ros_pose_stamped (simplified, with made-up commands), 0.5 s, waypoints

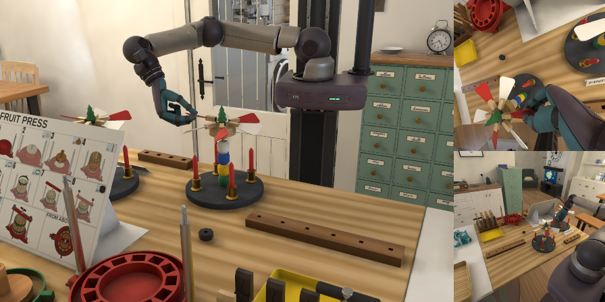R 425 -271 215, -20 91 -37, 47 -24 -85, 0, tips 15 41 124, 23 54 125, 6 54 125, -10 43 56, -22 41 51. Base. Camera 1442 183 537, -88 -31 -36, -32 95 -3
pose: {position: {x: 0.4250, y: -0.2712, z: 0.2152}, orientation: {x: -0.787, y: -0.258, z: -0.054, w: 0.559}}
gripper: {position: 0.0000}
thumb: {thumb_x: 0.0149, thumb_y: 0.0415, thumb_z: 0.1239}
index: {index_x: 0.0229, index_y: 0.0536, index_z: 0.1248}
middle: {middle_x: 0.0057, middle_y: 0.0540, middle_z: 0.1246}
ring: {ring_x: -0.0099, ring_y: 0.0431, ring_z: 0.0560}
little: {little_x: -0.0217, little_y: 0.0415, little_z: 0.0508}
base: {forward: 0.0000, left: 0.0000, turn_left: 0.000}

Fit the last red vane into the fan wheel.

pose: {position: {x: 0.4240, y: -0.2718, z: 0.2092}, orientation: {x: -0.778, y: -0.267, z: -0.064, w: 0.565}}
thumb: {thumb_x: 0.0171, thumb_y: 0.0535, thumb_z: 0.1198}
index: {index_x: 0.0216, index_y: 0.0468, index_z: 0.1220}
middle: {middle_x: 0.0054, middle_y: 0.0473, middle_z: 0.1211}
ring: {ring_x: -0.0100, ring_y: 0.0433, ring_z: 0.0560}
little: {little_x: -0.0210, little_y: 0.0407, little_z: 0.0514}
